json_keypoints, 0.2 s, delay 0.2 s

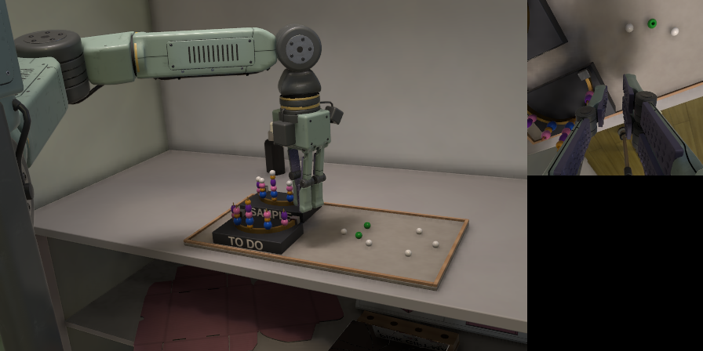R 717 -200 92, 0 0 -100, -59 -81 0, 17. Base. Camera -147 -409 431, 90 29 -32, 28 -96 -8
{"arm": {"points": [717.3, -200.2, 212.0, 727.8, -185.0, 92.1, 706.3, -214.7, 92.0]}, "base": [0.0, 0.0, 0.000]}

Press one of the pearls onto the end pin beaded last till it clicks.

{"arm": {"points": [715.9, -287.5, 174.2, 727.5, -272.8, 54.3, 704.8, -301.7, 54.2]}, "base": [-0.1, 0.0, 0.000]}
